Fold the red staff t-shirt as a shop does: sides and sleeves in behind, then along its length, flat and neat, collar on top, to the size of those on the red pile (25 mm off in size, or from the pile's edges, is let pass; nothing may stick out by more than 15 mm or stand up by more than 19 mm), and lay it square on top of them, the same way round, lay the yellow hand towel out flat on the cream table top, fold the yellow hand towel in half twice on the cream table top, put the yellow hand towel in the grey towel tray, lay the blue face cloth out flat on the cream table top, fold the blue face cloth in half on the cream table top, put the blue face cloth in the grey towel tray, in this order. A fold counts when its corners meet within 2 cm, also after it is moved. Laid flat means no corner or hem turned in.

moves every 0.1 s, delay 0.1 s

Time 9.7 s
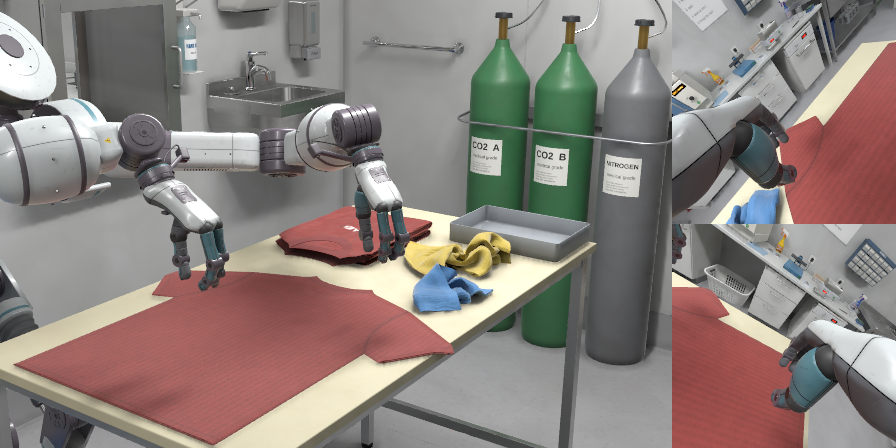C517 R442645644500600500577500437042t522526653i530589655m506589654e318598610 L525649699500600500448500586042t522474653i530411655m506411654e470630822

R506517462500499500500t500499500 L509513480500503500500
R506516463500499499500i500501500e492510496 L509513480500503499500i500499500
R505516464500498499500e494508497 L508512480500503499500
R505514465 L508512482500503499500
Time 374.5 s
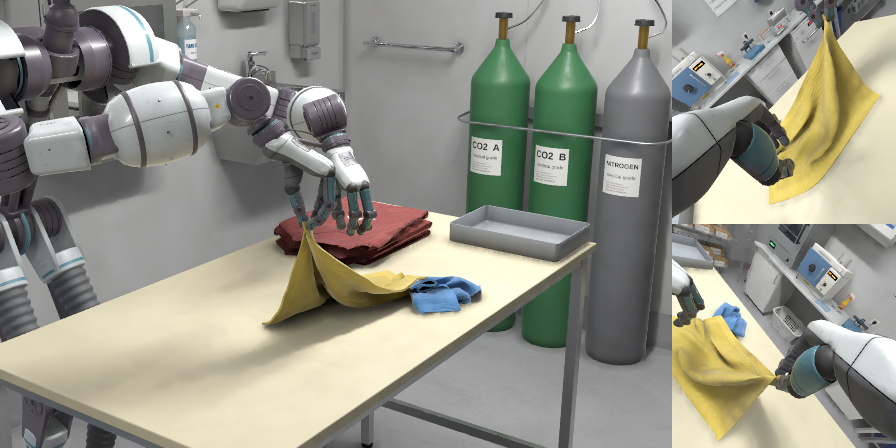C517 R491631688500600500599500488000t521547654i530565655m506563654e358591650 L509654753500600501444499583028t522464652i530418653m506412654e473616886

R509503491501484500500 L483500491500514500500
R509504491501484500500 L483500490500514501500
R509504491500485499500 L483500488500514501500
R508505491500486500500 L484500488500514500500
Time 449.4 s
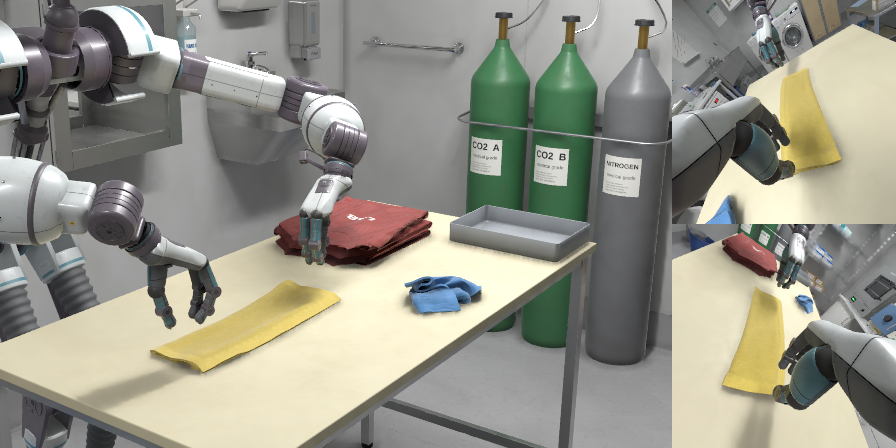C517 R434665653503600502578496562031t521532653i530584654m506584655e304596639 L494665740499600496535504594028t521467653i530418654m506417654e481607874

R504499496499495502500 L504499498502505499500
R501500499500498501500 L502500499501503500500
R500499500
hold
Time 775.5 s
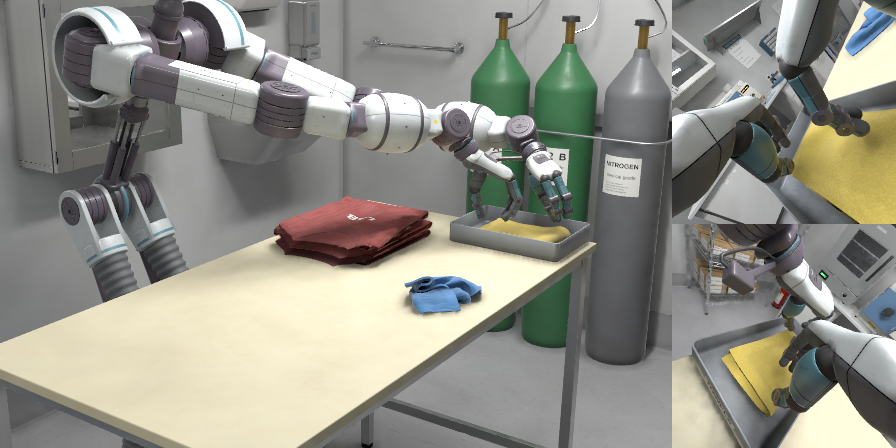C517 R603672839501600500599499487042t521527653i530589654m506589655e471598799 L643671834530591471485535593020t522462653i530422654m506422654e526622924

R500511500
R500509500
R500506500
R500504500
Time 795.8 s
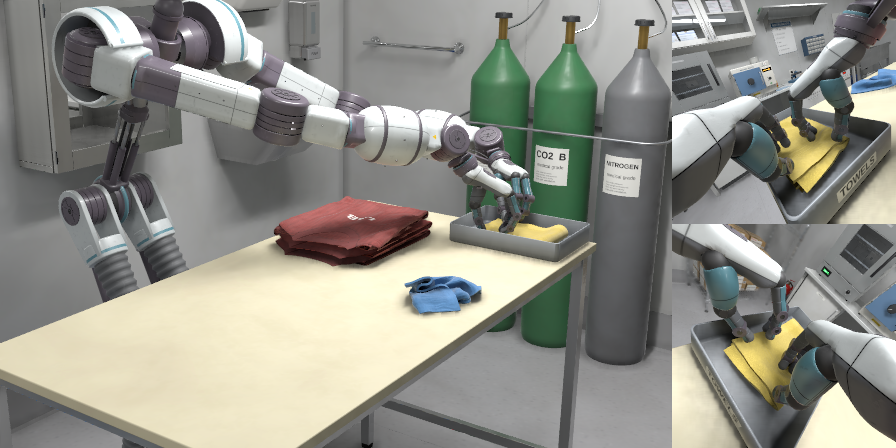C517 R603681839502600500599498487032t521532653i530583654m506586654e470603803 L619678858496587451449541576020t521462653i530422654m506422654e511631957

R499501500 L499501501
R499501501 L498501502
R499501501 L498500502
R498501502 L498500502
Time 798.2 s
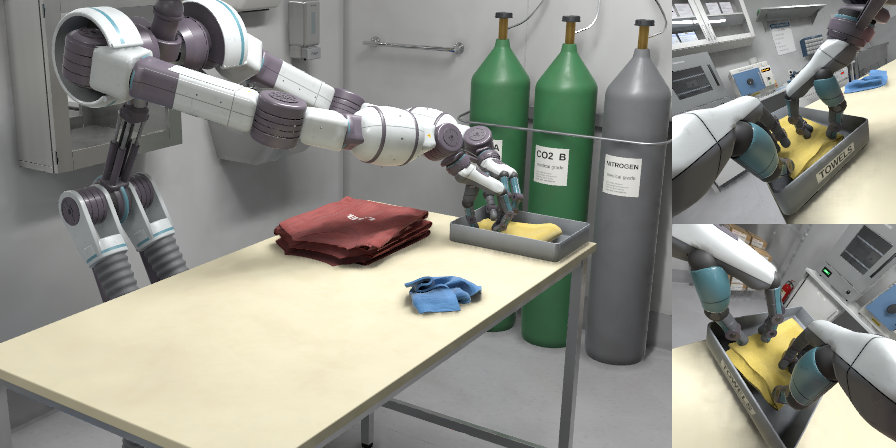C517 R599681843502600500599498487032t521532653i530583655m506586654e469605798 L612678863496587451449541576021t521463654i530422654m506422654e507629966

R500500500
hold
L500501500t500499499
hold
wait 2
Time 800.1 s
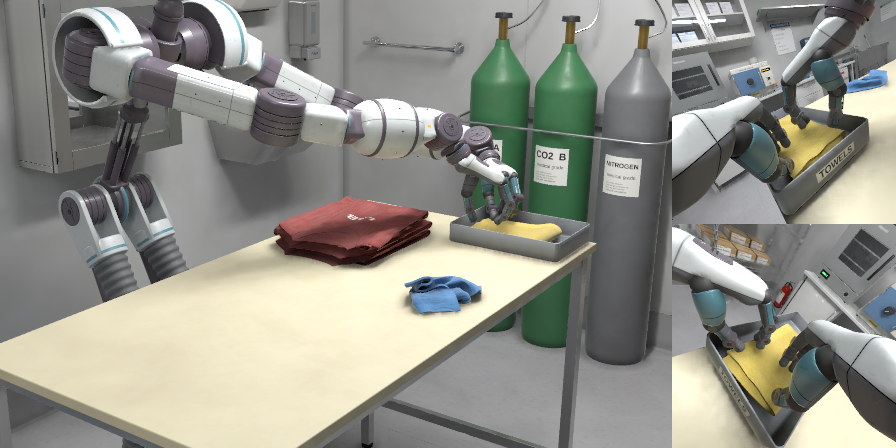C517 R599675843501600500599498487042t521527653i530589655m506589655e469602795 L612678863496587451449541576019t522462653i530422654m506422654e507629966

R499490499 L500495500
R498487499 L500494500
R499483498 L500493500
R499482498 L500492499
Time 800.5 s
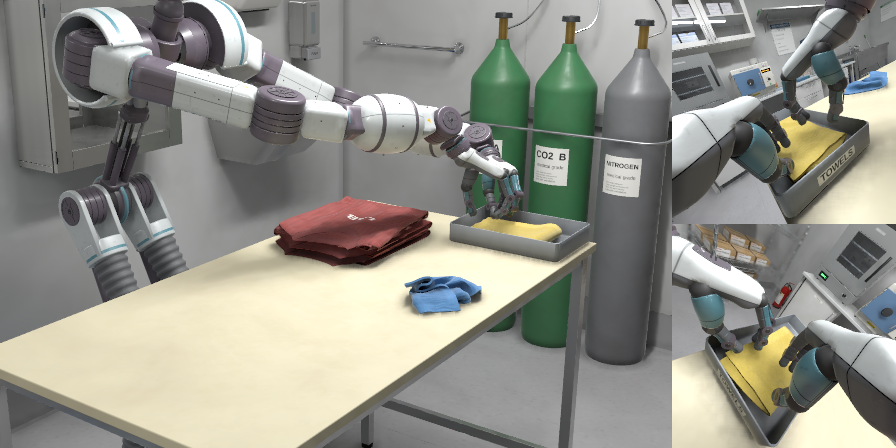C517 R598670842502600500599498487042t521527653i530589655m506589655e469600793 L612676863496587451449541576019t522462653i530422654m506422654e507628967

R498483497 L500491499
R497485497 L500492500
R496487495 L500493500
R495488494500500500500e498491487 L501494500
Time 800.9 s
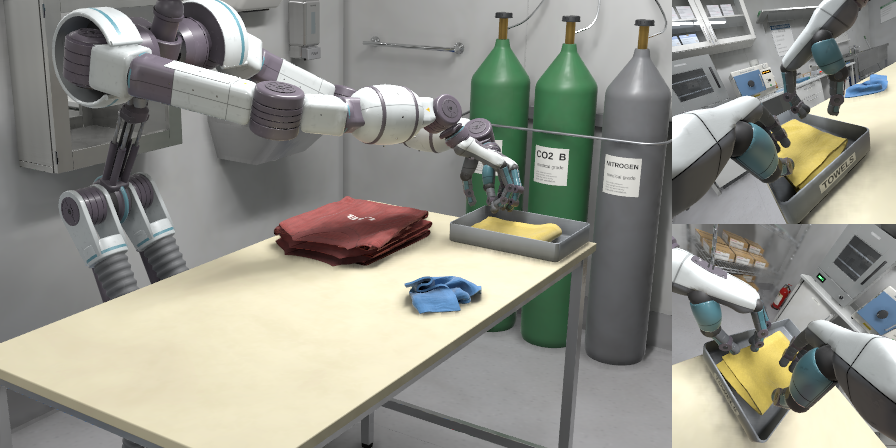C517 R597663841502600500599498487042t521527653i530589655m506589655e469597789 L612673863496587451449541576019t522462653i530422654m506422654e507627968

R493488490500500499500 L501495500501501500500
R490487486 L501496499501502500500
R486488484500501499500 L501496498502503500500
R485488482500501498500 L501497498503504499500
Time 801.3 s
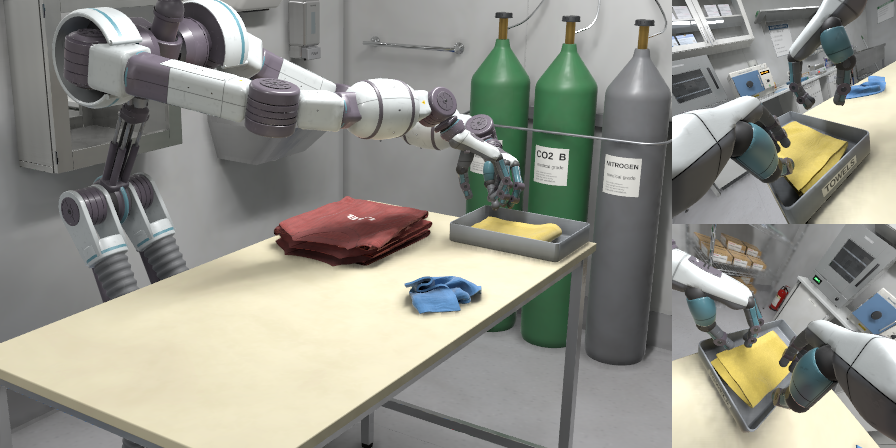C517 R593656835504600499599496486042t521527653i530589655m506589655e466594778 L612670863495588452451539578019t522462653i530422654m506422654e509626967

R483488479500501498500 L501496498504506499500
R482487477500501498500e485493467 L501496497504507499500
R481488476e484492468 L502496497504508499500
R480489475500501499500e482494468 L502497497505508499500
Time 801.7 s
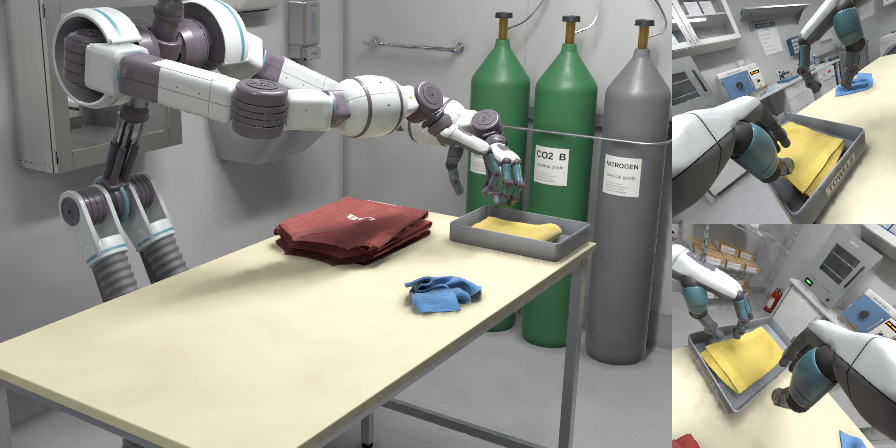C517 R585651825507600499599493485042t521527653i530589655m506589655e459591764 L613669862492590458460536584019t522462653i530422654m506422654e512624962

R479491474500501498500e480497468 L502497496506509499500
R479490474500501498500e479497469 L502497496506510498500
R479491474500501498500e480496471 L502497496506510498500
R479493475 L502498496506510498500
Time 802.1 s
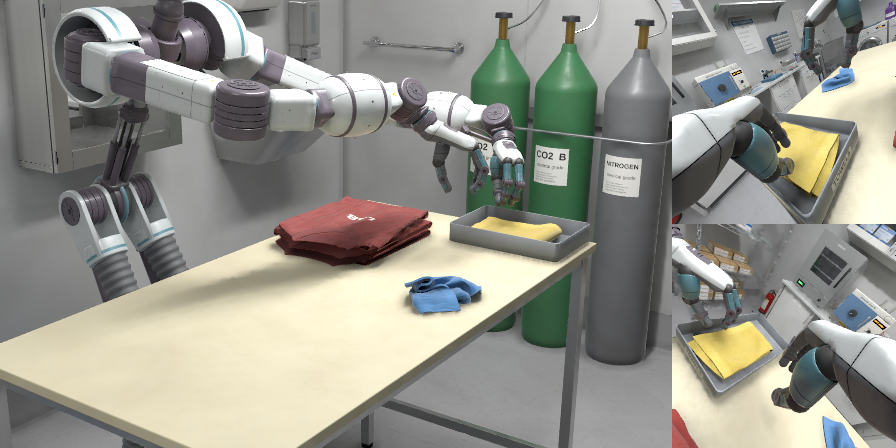C517 R577647816511599498598489484042t521527653i530589655m506589655e453590754 L614668861489593466471530591019t522462653i530422654m506422654e516622957

R480493476500501499500 L502497496506510498500
R482493477500501498500 L501497496505510498500
R483496479 L501499496505509498500
R484498481499501500500e484496483 L502499497504509498500
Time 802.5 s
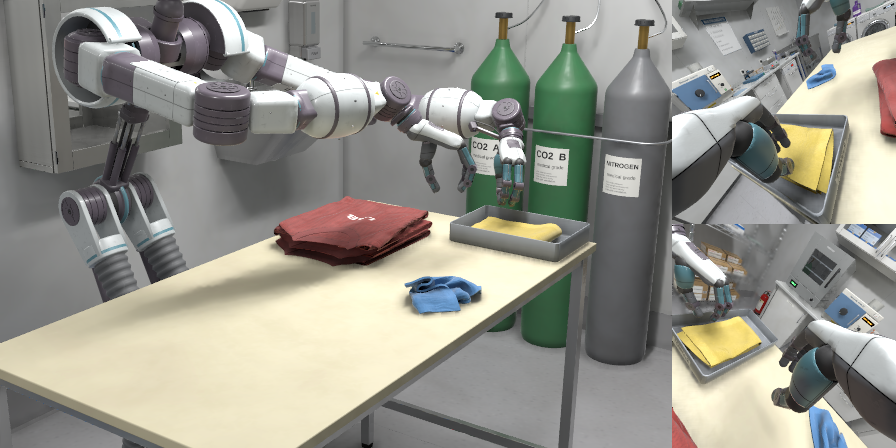C517 R569644805514599498597486482042t521527653i530589655m506589655e444590742 L614667860488596475486523596019t522462653i530422654m506422654e521620949

R486499482499501500500e485495485 L501500497503509498500
R487499482500501500500e485498485 L501501497503509498500
R486499483500501500500e484500485 L501501496503510497500
R485499482500502499500e484500486 L500502495503511497500
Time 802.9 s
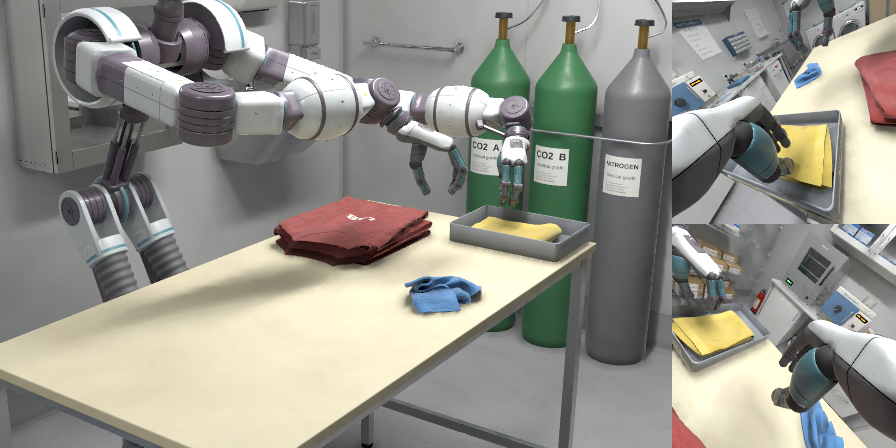C517 R562644797514599497597485481042t521527653i530589655m506589655e436589735 L614667859488597481500519598019t522462653i530422654m506422654e524618942

R486498481500502499500e483499486 L500501496503511497500
R485499481500502500500e483499487 L500503496503512497500
R485500481e483499487 L500505495504512496500
R486499482500501500500e483499487 L501503495503512496500
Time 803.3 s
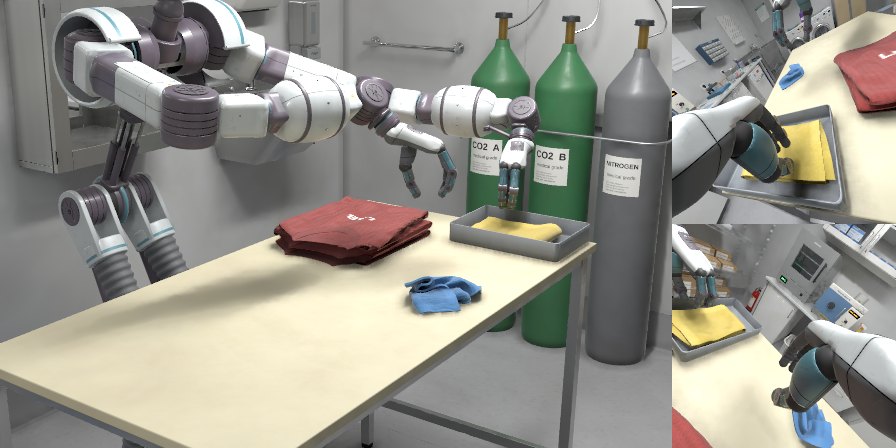C517 R555643788516599496596484478042t521527653i530589655m506589655e427589727 L615669857491599488521514597019t522462653i530422654m506422654e528614931

R486500483500502499500e484500488 L500504495503511497500
R487499483 L500504496503511497500
R488499484500501500500 L499503496503511497500
R489500485500502500500 L499504497503510497500
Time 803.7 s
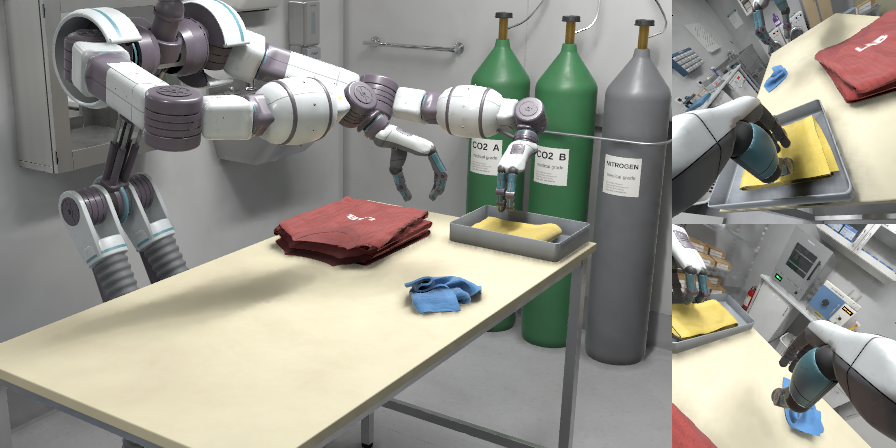C517 R550643781517599496596483476042t521527653i530589655m506589655e422589723 L615670855494600492535509593019t522462653i530422654m506422654e530613925

R490500486 L500503496502509497500
R491500489500501500500 L500503497502508498500
R492500490500501500500 L500503497502507498500
R494500492 L500503498501506499500
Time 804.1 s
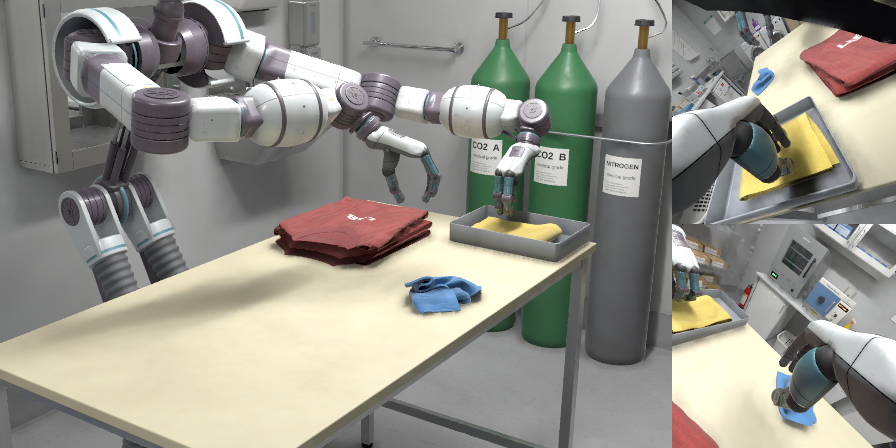C517 R545642775517598496595483474042t521527653i530589655m506589655e415590719 L615672854497600496549505587019t522462653i530422654m506422654e532611918

R496500495e495496497 L500502499501504499500
R497500497 L500501499
hold
R499501500500501500500 L500501500
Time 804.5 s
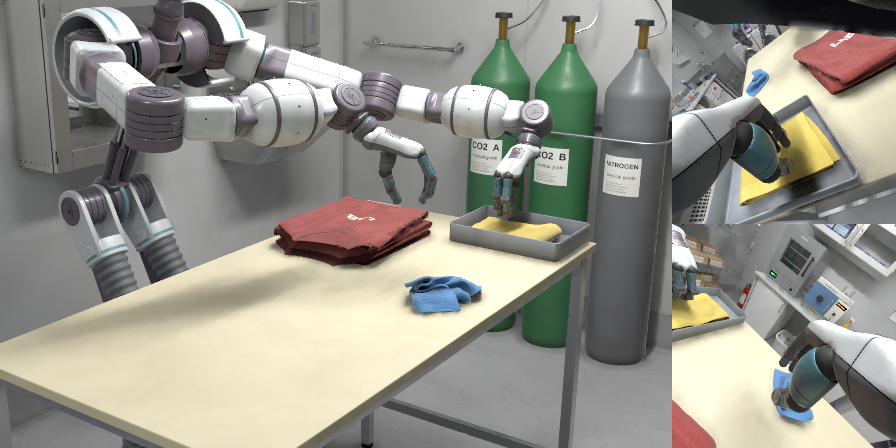C517 R544642774517598496595483474042t521527653i530589655m506589655e413589718 L615672853498600497552503585019t522462653i530422654m506422654e532610916

hold
L500500500500501500500
hold
hold
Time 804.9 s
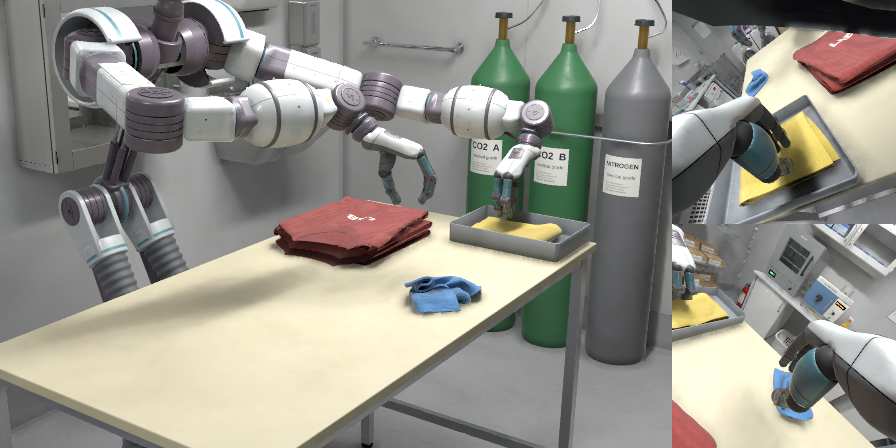C517 R544643774517598496595483473042t521527653i530589655m506589655e413589718 L615673853498600497553503585019t522462653i530422654m506422654e532610915

L500501500
L500503500
L500505500
L499506499
L499508499
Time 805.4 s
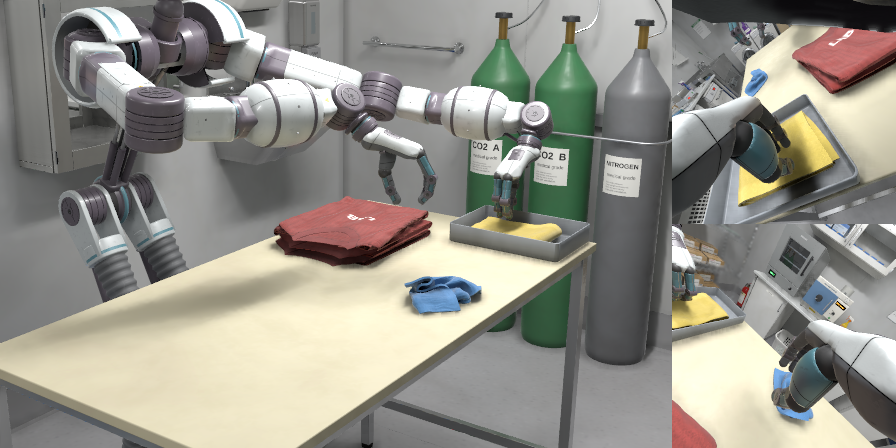C517 R544643774517598496595483473042t521527653i530589655m506589655e413589718 L615674853498600497553503585019t522462653i530422654m506422654e532610915

L499509499
L499509500
L500509500
L500508499
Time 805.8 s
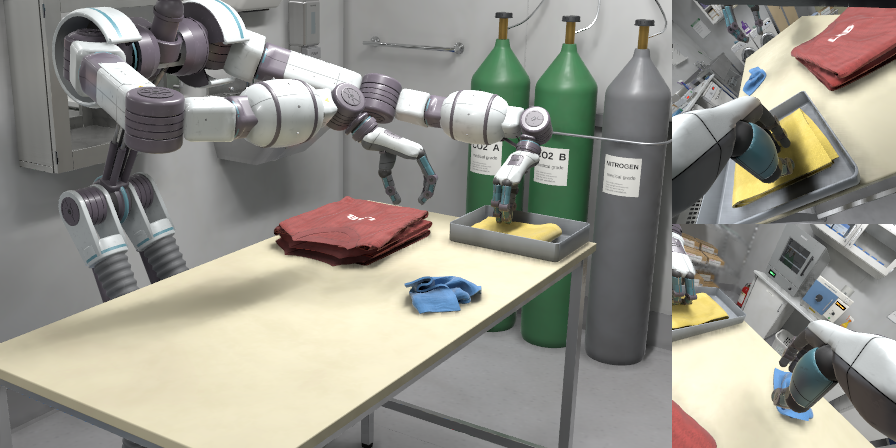C517 R544643774517598496595483473042t521527653i530589655m506589655e413589718 L614677853498600497553503585019t522462653i530422654m506422654e531611914

L499507499
L499505499
L500503499
L500502500
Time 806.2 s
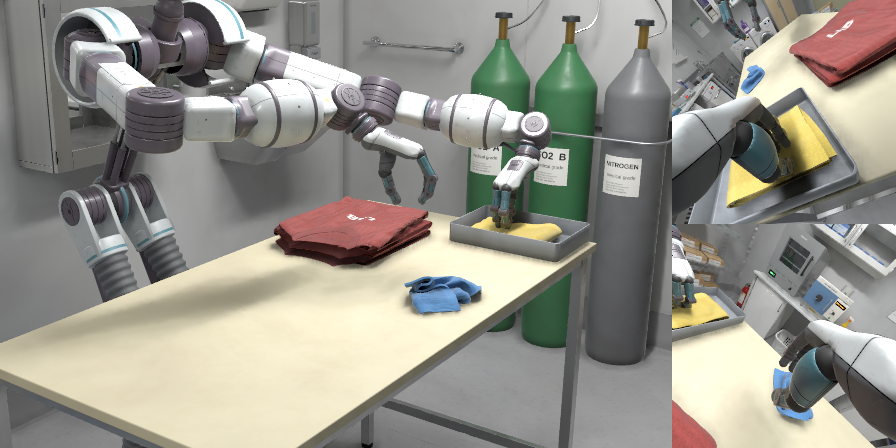C517 R544643774517598496595483473042t521527653i530589655m506589655e413589718 L614680853498600497553503585020t522462653i530422654m506422654e531612913

L499501501
L498501501t499500500
L498501501t500500501
L498501502
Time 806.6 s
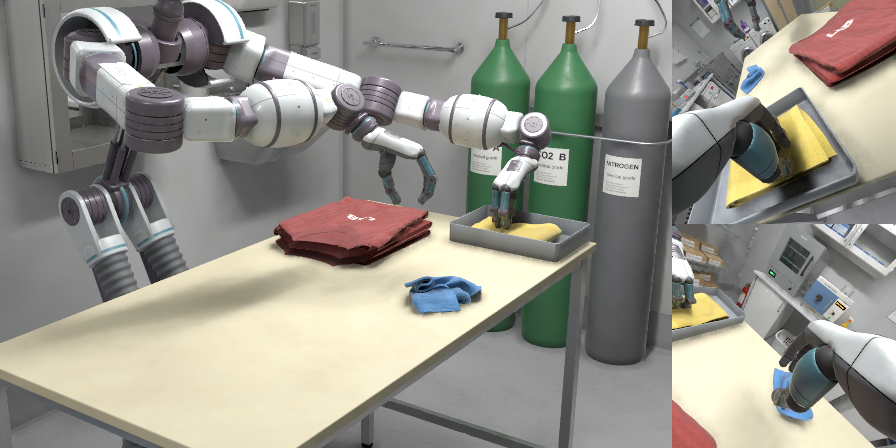C517 R544643774517598496595483473042t521527653i530589655m506589655e413589718 L614681853498600497553503585019t521462653i530422654m506422654e531613913

L498500502
L498501502
L498501502
Li500499501m500500501
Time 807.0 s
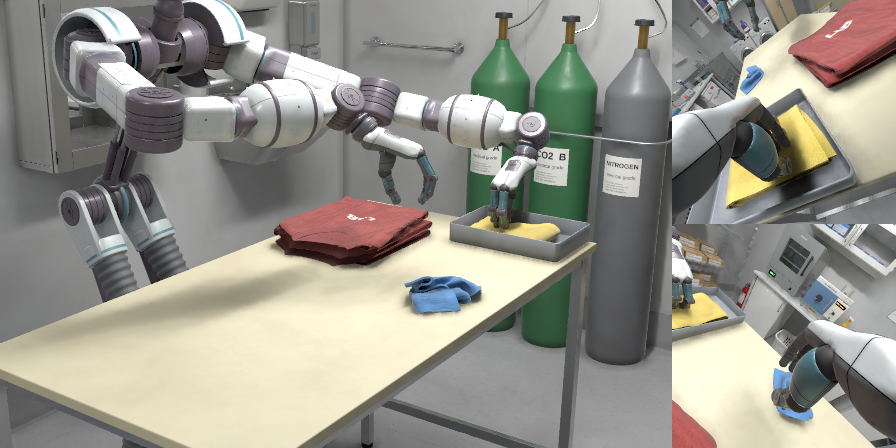C517 R544643774517598496595483473042t521527653i530589655m506589655e413589718 L613681854498600497553503585019t521462654i530422654m506422654e530614916

L499501501t501501500
hold
hold
L499499500
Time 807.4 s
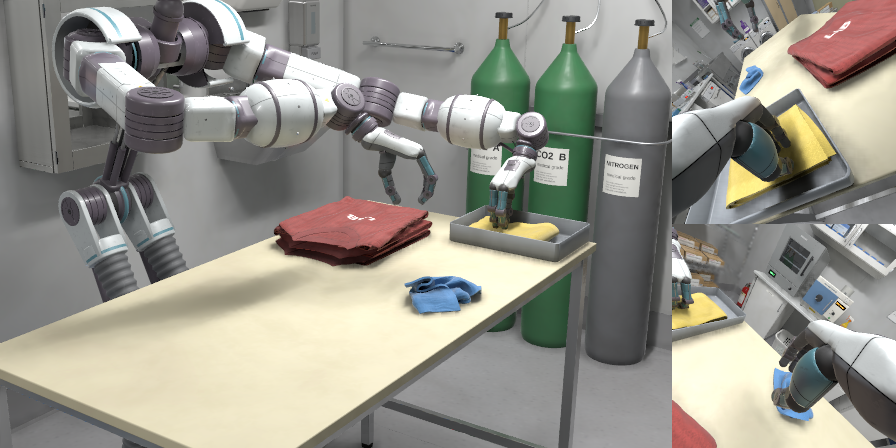C517 R544643774517598496595483473042t521527653i530589655m506589655e413589718 L612681854498600497553503585020t521462653i530422655m506422655e530614917

L500497500
L500495500i500500499
L500493500m500499499e501495505
L501491500
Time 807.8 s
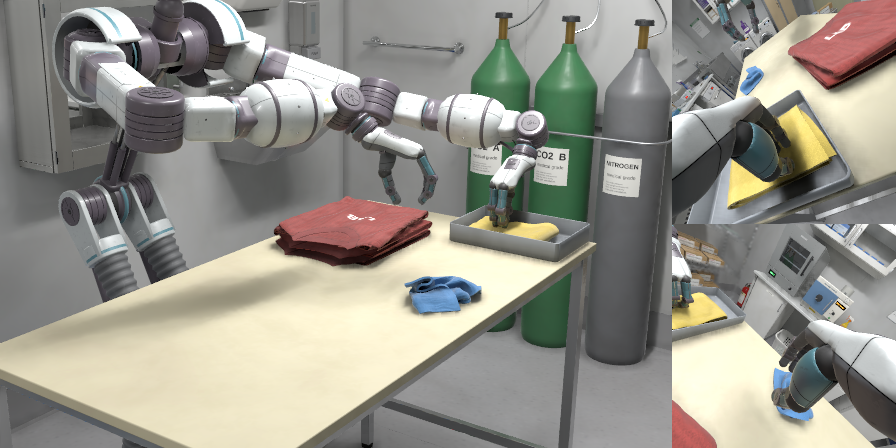C517 R544643774517598496595483473042t521527653i530589655m506589655e413589718 L612679854498600497553503585020t522462654i530422655m506422655e530614917

L502489500m500500499
L502490500
L503490500
L503491500
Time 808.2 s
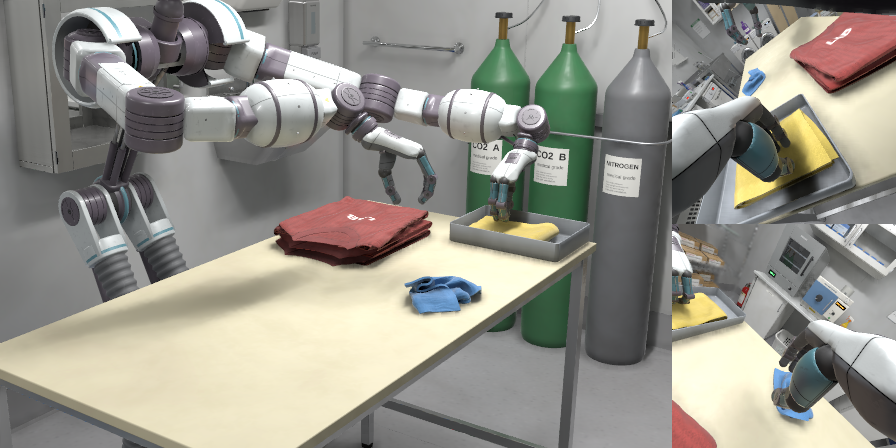C517 R544643774517598496595483473042t521527653i530589655m506589655e413589718 L613675854498600497553503585020t522462654i530422654m506421654e531612918

L502492499m500500501
hold
L500498500
hold
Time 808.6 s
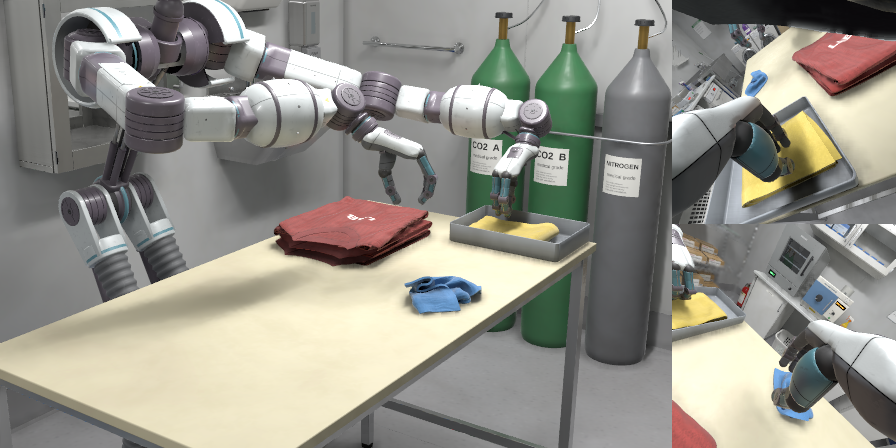C517 R544643774517598496595483473042t521527653i530589655m506589655e413589718 L614672854498600497553503585020t522462654i530422654m506421655e532610918

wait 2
R500500499t500499500i500501500m500501500 L500497500500499500500t500503500i500497501m500497500
R499500498 L500493499t500507500i500493501m500494500
R498500496500499500500 L500487498499498500500t500507500i500493500m500493500
R497500495500499499500 L499482497499498500500
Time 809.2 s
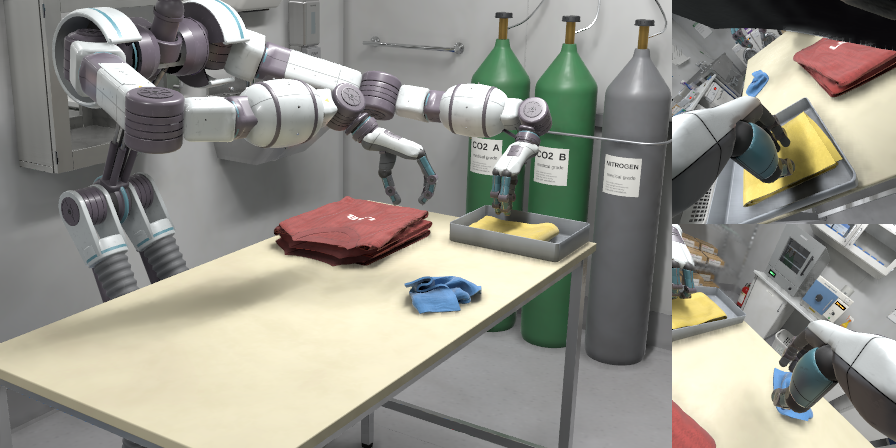C517 R544643773517598496595483473043t521526653i530590655m506590655e413589718 L614670854498600497552503585026t522466654i530419655m506418655e532610919

R495501493499499499500 L499479497499497500500
R494501492499499499500 L499479496499497501500
R494501490500499499500 L500483497500497501500
R494501489500498499500 L499486495500497500500
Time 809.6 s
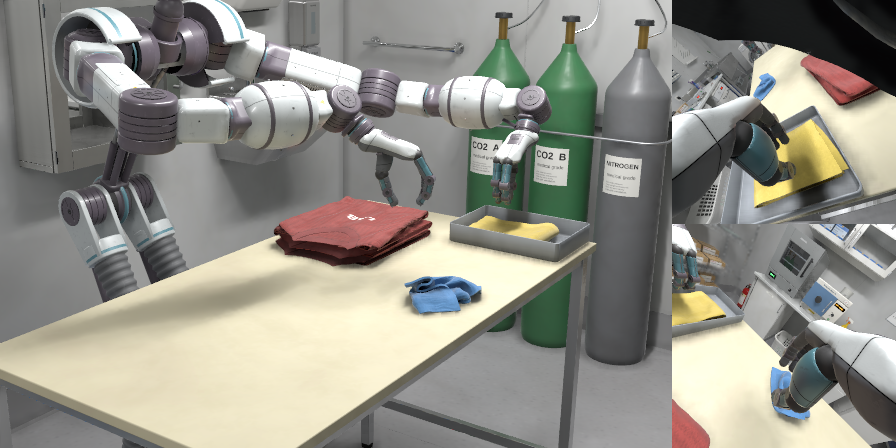C517 R542643770518598495595481475044t521526653i530590655m506590655e410589717 L613662852498600496548505587035t522470654i530414655m506414655e532608922

R493502488500498499500 L499490493499497500500
R492501487500499499500e485498493 L498493491499497500500
R492501487500498498500e485498493 L497495489499497500500
R492501486499498498500e484499493 L496494486498497500500e499500504
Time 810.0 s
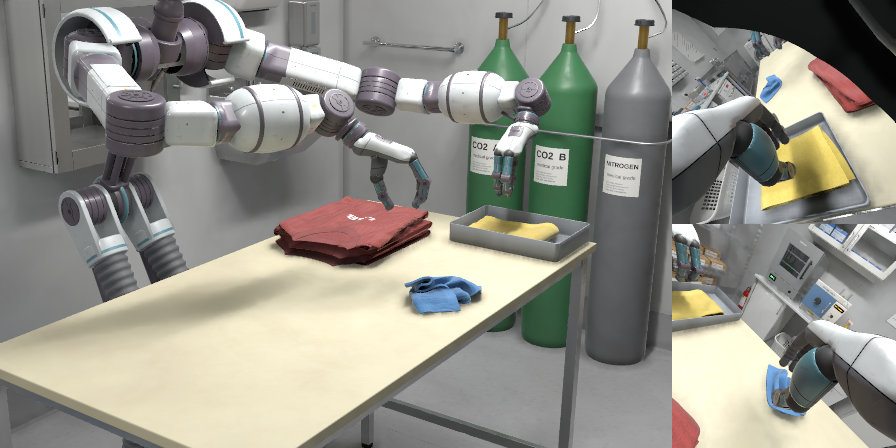C517 R539643765520598495595479477044t521526653i530590655m506590655e404590714 L613657849498600495544505589035t522470654i530414655m506414655e532608923

R491503485500498498500e483501494 L495495483498496499500
R492501485500498498500 L495494480498496499500
R491502485500498498500 L493496479499496499500
R491502485500498498500 L493496476499496499500
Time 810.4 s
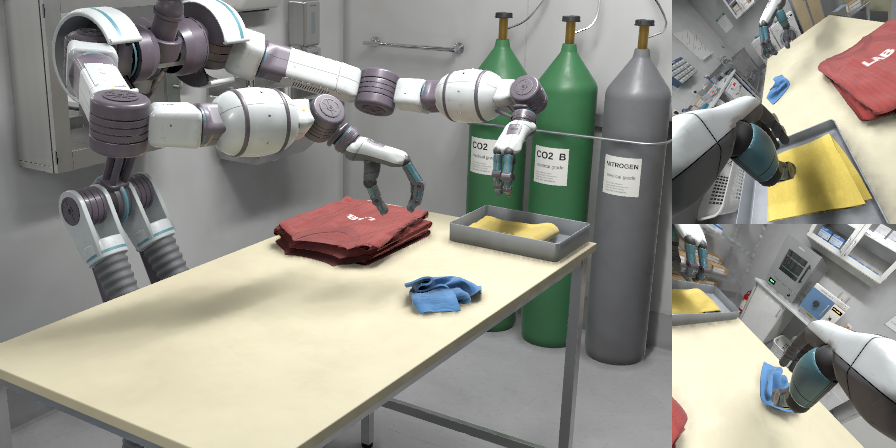C517 R536644759523597495595476480044t521526653i530590655m506590655e396590711 L611655842499600493539507592035t522470654i530414655m506414655e531609924

R492501485499498498500 L493496475498496499500
R492502485499498498500 L492496474498496499500
R492503487500498498500 L491497473498497499500
R492503487500498498500 L491497472498497499500
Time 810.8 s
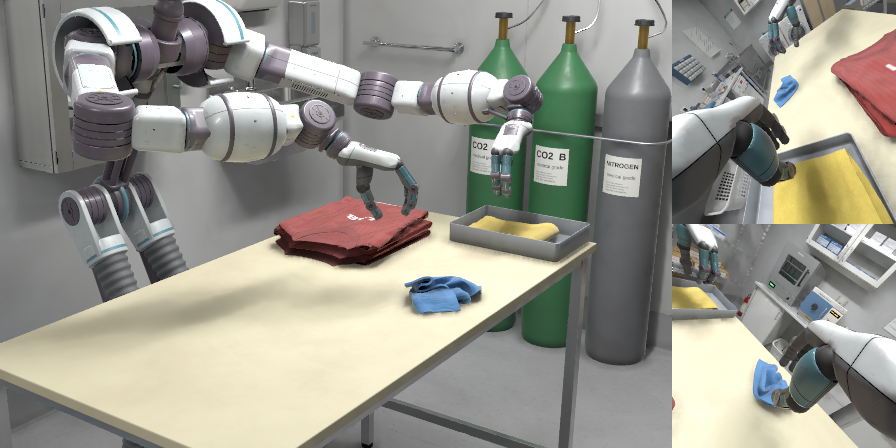C517 R532645752527596495595473484044t521526653i530590655m506590655e387591708 L607653830501600491533508594035t522470654i530414655m506414655e531611922

R493502487500498498500 L492498472498497499500
R494502488500498498500e488497497 L492498473498497499500
R495502489 L492498473499497499500
R496502491499499498500 L492498474499497499500e501500492
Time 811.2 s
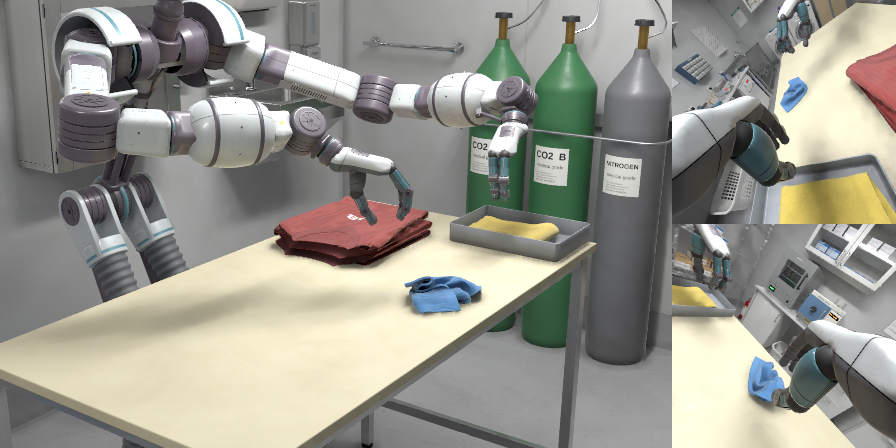C517 R529646747529596496595470486044t521526653i530590655m506590655e383591707 L604652819503599489530510595035t522470654i530414655m506414655e530613920

R496503492499498498500 L492499475
R496504492500498498500 L492500477499499500500
R497504492500498498500 L492500476499499500500
R497506491500499498500 L493501477
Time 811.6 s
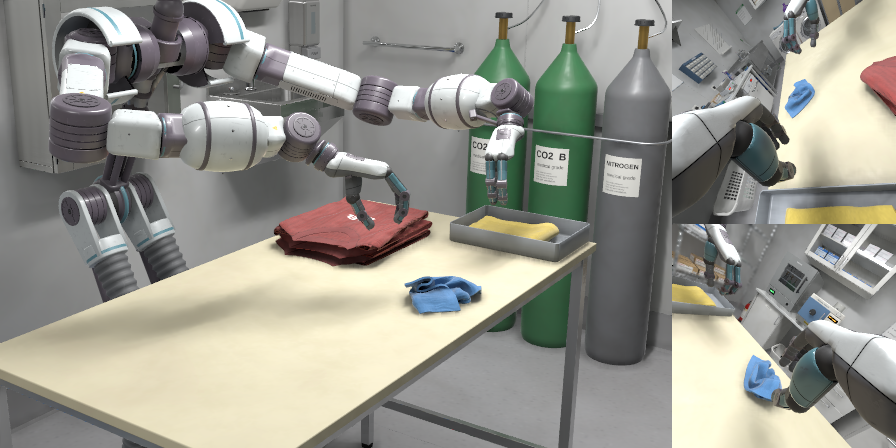C517 R528647744532595496594468489044t521526653i530590655m506590655e379591706 L601651808504599488527510596035t522470654i530414655m506414655e531613915

R497507491500499497500 L492502476
R496508492500498497500 L492504475500499500500
R497508492500498497500 L491505474
R497508491500498497500 L491505473
